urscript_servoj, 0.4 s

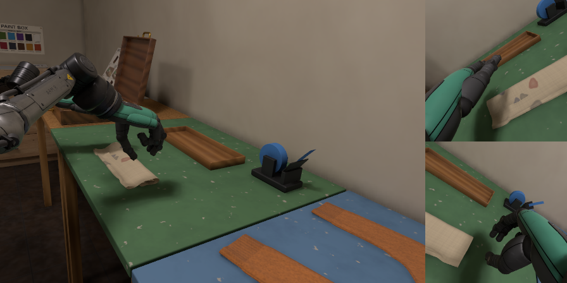R joints 36 65 -43 138 26 -68 66, 464 -166 884, 20 12 -97, 98 2 20, 26, tips 15 26 124, 24 67 125, 6 67 125, -10 40 66, -22 39 60. L joints 22 43 -47 140 -6 -79 64, 430 87 853, 31 -11 -94, -95 -1 -31, 27, tips 63 -100 76, 26 -138 103, 5 -146 109, -17 -134 108, -40 -107 98. Torso joints 218. Base. Camera 229 -752 1120, 55 77 -31, 82 -56 8
servoj([0.6321, 1.1322, -0.7425, 2.4001, 0.4489, -1.1939, 1.1531]) # right
rq_move(186) # right
set_thumb([0.015, 0.026, 0.124]) # right
set_index([0.024, 0.067, 0.125]) # right
set_middle([0.006, 0.067, 0.125]) # right
set_ring([-0.010, 0.040, 0.066]) # right
set_little([-0.022, 0.039, 0.060]) # right
servoj([0.3798, 0.7452, -0.8140, 2.4392, -0.1108, -1.3807, 1.1233]) # left
rq_move(183) # left
set_thumb([0.063, -0.100, 0.076]) # left
set_index([0.026, -0.138, 0.103]) # left
set_middle([0.005, -0.146, 0.109]) # left
set_ring([-0.017, -0.134, 0.108]) # left
set_little([-0.040, -0.107, 0.098]) # left
set_torso([0.218])
set_base([0.000, 0.000, 0.0000])

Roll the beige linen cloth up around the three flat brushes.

servoj([0.6546, 1.1132, -0.7193, 2.3807, 0.4717, -1.2404, 1.1800]) # right
rq_move(185) # right
set_middle([0.007, 0.067, 0.125]) # right
set_little([-0.021, 0.039, 0.060]) # right
servoj([0.3853, 0.6830, -0.8721, 2.4002, -0.1882, -1.4061, 1.1209]) # left
rq_move(179) # left
set_thumb([0.055, -0.104, 0.075]) # left
set_index([0.027, -0.144, 0.097]) # left
set_middle([0.005, -0.153, 0.101]) # left
set_ring([-0.017, -0.145, 0.098]) # left
set_little([-0.040, -0.123, 0.085]) # left
set_base([0.000, 0.000, 0.0001])
